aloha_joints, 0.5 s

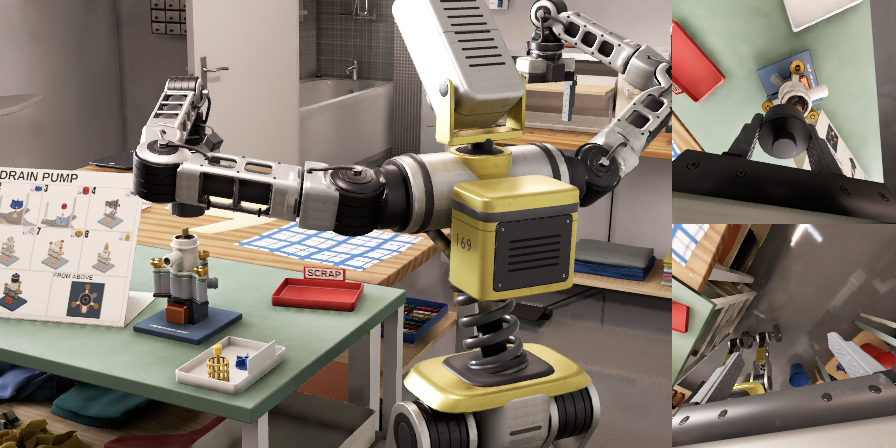R joints 144 62 -111 95 -63 115 -146, 370 -349 360, 0 0 -100, 0 -100 0, 110. L joints 110 68 -93 94 -81 105 -147, 429 382 233, 0 0 -100, -11 99 0, 53. Torso joints 444. Base. Camera -1311 837 704, 88 -38 -27, -40 -92 0
[1.922, 1.182, -1.617, 1.636, -1.415, 1.838, -2.563, 0.49, 2.514, 1.091, -1.942, 1.654, -1.100, 2.009, -2.553, 1.00, 0.444, 0.000, 0.000, 0.000]

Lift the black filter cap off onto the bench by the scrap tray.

[1.922, 1.179, -1.617, 1.637, -1.415, 1.839, -2.560, 0.40, 2.514, 1.093, -1.941, 1.655, -1.101, 2.009, -2.552, 1.00, 0.444, 0.000, 0.000, -0.080]
